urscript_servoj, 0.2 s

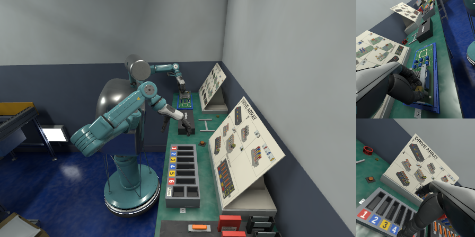R joints 84 119 -22 134 106 -88 47, 339 -419 241, 0 0 -100, 94 -35 0, 96, tips 15 -12 123, 21 106 124, 4 106 125. L joints 130 78 -113 79 129 -75 -69, 523 459 63, 0 0 -100, -44 90 0, 14, tips 15 -32 125, 24 -60 126, 6 -61 125. Torso joints 137. Base. Camera 255 -1069 701, 13 85 -52, 99 -17 -3
servoj([1.4710, 2.0753, -0.3835, 2.3446, 1.8446, -1.5334, 0.8134]) # right
rq_move(0) # right
set_thumb([0.015, -0.012, 0.123]) # right
set_index([0.021, 0.106, 0.124]) # right
set_middle([0.004, 0.106, 0.125]) # right
servoj([2.2678, 1.3626, -1.9700, 1.3739, 2.2505, -1.3105, -1.2019]) # left
rq_move(219) # left
set_thumb([0.015, -0.032, 0.125]) # left
set_index([0.024, -0.060, 0.126]) # left
set_middle([0.006, -0.061, 0.125]) # left
set_torso([0.137])
set_base([0.000, 0.000, 0.0000])

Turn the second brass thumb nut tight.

servoj([1.4733, 2.0765, -0.3857, 2.3449, 1.8450, -1.5330, 0.8124]) # right
servoj([2.2763, 1.3726, -1.9668, 1.3894, 2.2370, -1.3009, -1.1680]) # left
rq_move(254) # left
set_thumb([0.015, -0.038, 0.123]) # left
set_index([0.024, -0.057, 0.125]) # left
set_middle([0.006, -0.059, 0.124]) # left
